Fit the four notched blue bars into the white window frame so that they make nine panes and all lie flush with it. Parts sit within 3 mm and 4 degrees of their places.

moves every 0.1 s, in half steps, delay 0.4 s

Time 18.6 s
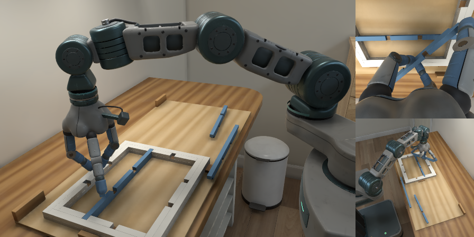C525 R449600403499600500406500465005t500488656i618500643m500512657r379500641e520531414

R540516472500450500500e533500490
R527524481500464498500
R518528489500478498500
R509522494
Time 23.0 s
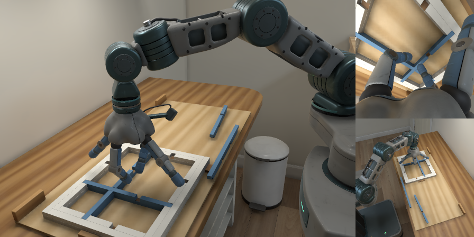C525 R473603400498600498448497415025t500478657i624500638m500522657r376500639e541523415

R569500599502544498500e562484529
R569500599500544500500e558482530
R569500599500544498500e556482530
R569500599500544498500e552488529
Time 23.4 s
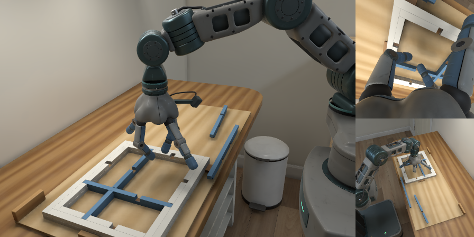C525 R485601418498600498427497432025t500478657i624500638m500522657r376500639e555516423

R569500599502546498500
R571500599502546498500
R569498599502544498500
R567500600500544498500
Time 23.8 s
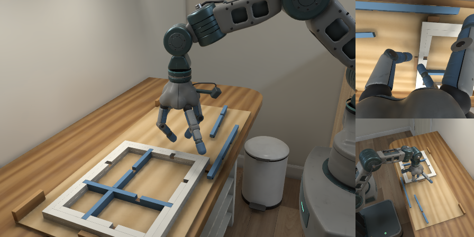C525 R501601441498600499408498462025t500478657i624500638m500522657r376500639e568513429

R569502597500544498500e538506530
R568504595500544500500
R560508585502538500500
R547512569502530500500
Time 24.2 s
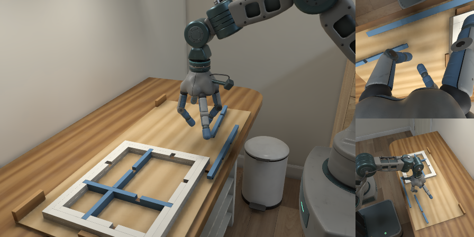C525 R514601459499600500401499490025t500478657i624500638m500522657r376500639e577511435

R531516547500522498500
R520518531500514498500
R509514515
R503504504502502500500
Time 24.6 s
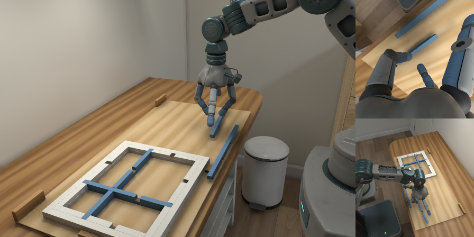C525 R528603481499600500403499523025t500478657i624500638m500522657r376500639e584512442

hold
hold
hold
R500512500
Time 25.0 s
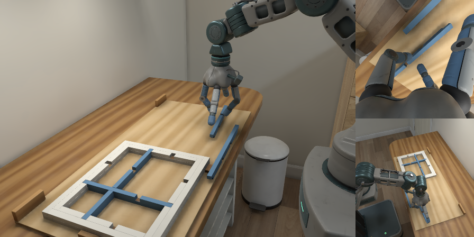C525 R532606487500600499405500531025t500478657i624500638m500522657r376500639e585514446

R500526500
R500532500
R500528500
R500522500e498516500
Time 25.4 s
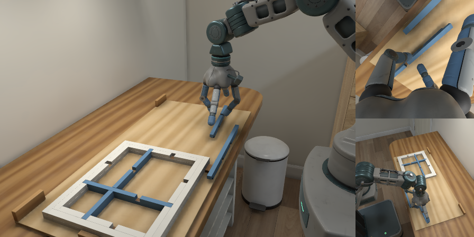C525 R532605486500600500405500532025t500478657i624500638m500522657r376500639e585513446

R500516500e500512500
R500510500
hold
hold
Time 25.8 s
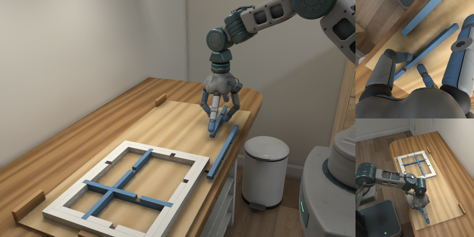C525 R532611486500600500405500532025t500478657i624500638m500522657r376500639e584515447

hold
hold
Rt500505500m500496500
hold
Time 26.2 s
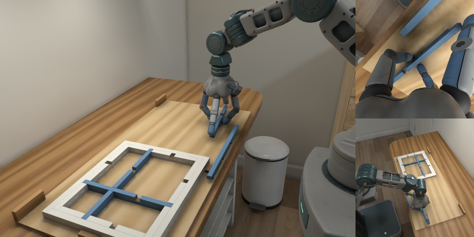C525 R532613487500600500405500532025t500478657i624500638m500522657r376500639e584517447

Rt500505500m500496500
Rt500505500m500496500
Rt500505500m500496500
Rt500505500m500496500
Rm500495500
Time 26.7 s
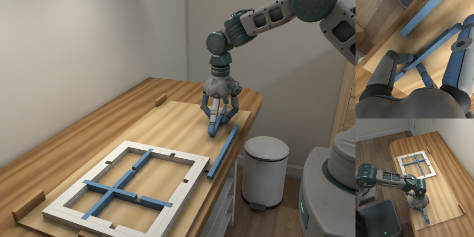C525 R532613487500600500405500532017t500483657i624500638m500519657r376500639e584517447

Rt500511494i499500501m500484491r501500501
Rt500521485i496500504m500468477r504500503
Rt500529477i493500506m500458463r507500506
R500496500t500528479i493500506r507500506
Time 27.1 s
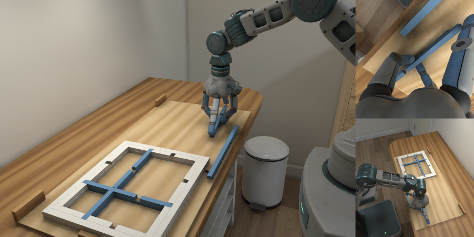C525 R532613487500600500405500532009t500487658i624500638m500516658r376500639e584517447

R500488500i493500506m500459465r507500505
R500476500r507500505
R500468500i492500506r507500505
R492464491500506500500
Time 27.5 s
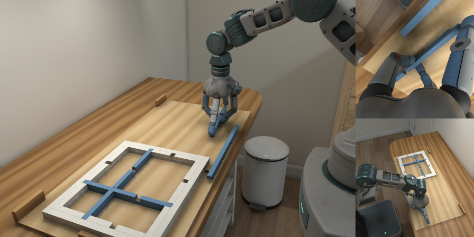C525 R532613487500600500405500532005t500489656i622500640m500513657r379500641e584517447

R481464475500516500500
R463468454500530500500
R449474432500542500500
R436484416500552500500i493500505m500459464r507500505e470494469
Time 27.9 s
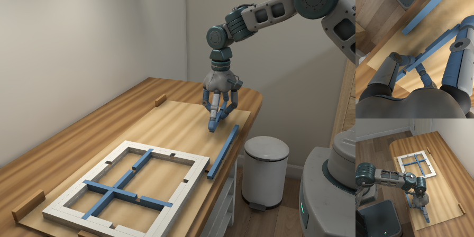C525 R532609487500600500405500532005t500489656i621500641m500513657r380500642e585515446

R428492407500560500500e465504466
R423496402498564500500e462508468
R423498400498564500500e456506471
R423500400500564500500r507500505e450508471
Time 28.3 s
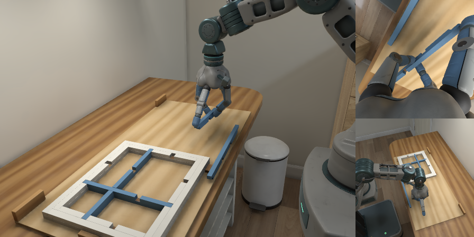C525 R524602475500600500416500554005t500489656i621500640m500513657r381500642e583512442

R423500400500564500500e448512471
R423500400498564502500e450520471
R423500402498564502500
R425500400500564500500
